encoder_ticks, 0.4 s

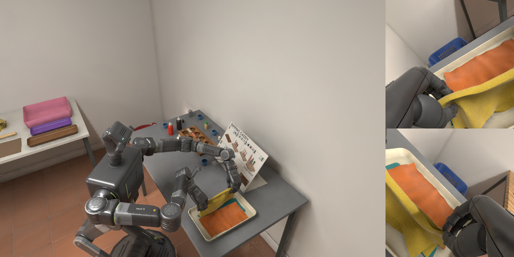R joints 90 -5 -98 93 53 -106 127, 439 91 99, 8 1 -100, 86 -50 6, 0, tips 16 45 121, 21 59 124, 4 58 124, -13 56 121, -28 57 109. L joints 64 44 -52 73 93 -66 -28, 582 240 93, -8 -17 -98, -68 73 -7, 0, tips 15 -43 123, 21 -56 126, 3 -54 124, -13 -49 122, -28 -51 109. Torso joints 269. Base. Camera 630 -785 1281, -21 79 -58, 97 24 -2
3074,1987,935,3109,2648,838,3495,0,16,45,121,21,59,124,4,58,124,-13,56,121,-28,57,109,2778,2554,1456,2880,3105,1293,1726,0,15,-43,123,21,-56,126,3,-54,124,-13,-49,122,-28,-51,109,269,0,0,2048

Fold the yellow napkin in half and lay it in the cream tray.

3047,2042,914,3106,2615,900,3470,0,16,52,118,20,53,122,5,57,124,-13,57,121,-28,57,109,2792,2485,1432,2796,3074,1296,1710,0,17,-55,118,20,-45,122,4,-50,123,-13,-49,122,-28,-51,109,269,0,0,2048
